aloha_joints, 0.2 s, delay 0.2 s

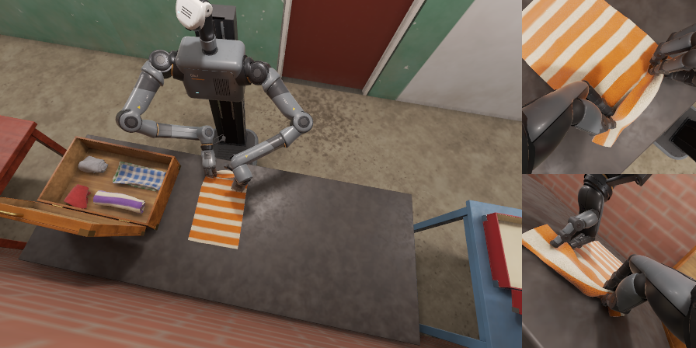R joints 68 39 -119 121 -13 -83 126, 433 10 784, 37 8 -92, 91 16 38, 2, tips 15 35 124, 24 52 125, 6 54 126, -13 50 121. L joints 46 57 -62 109 78 -80 44, 446 148 789, -69 4 -72, -69 27 68, 0, tips 16 -40 124, 24 -51 125, 6 -52 126, -13 -48 121. Torso joints 619. Base. Camera 928 272 1999, -39 -1 -92, -8 100 3
[0.801, 1.000, -1.090, 1.909, 1.360, -1.393, 0.767, 0.00, 0.016, -0.040, 0.124, 0.024, -0.051, 0.125, 0.006, -0.052, 0.126, -0.013, -0.048, 0.121, 1.192, 0.684, -2.075, 2.116, -0.228, -1.453, 2.203, 0.02, 0.015, 0.035, 0.124, 0.024, 0.052, 0.125, 0.006, 0.054, 0.126, -0.013, 0.050, 0.121, 0.619, 0.000, 0.000, 0.000]

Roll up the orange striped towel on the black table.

[0.802, 0.999, -1.091, 1.907, 1.361, -1.394, 0.766, 0.00, 0.024, -0.082, 0.099, 0.022, -0.024, 0.112, 0.006, -0.036, 0.117, -0.013, -0.048, 0.121, 1.191, 0.684, -2.076, 2.114, -0.230, -1.451, 2.204, 0.66, 0.018, 0.005, 0.123, 0.027, 0.085, 0.124, 0.006, 0.085, 0.124, -0.016, 0.083, 0.122, 0.619, 0.000, 0.000, 0.000]
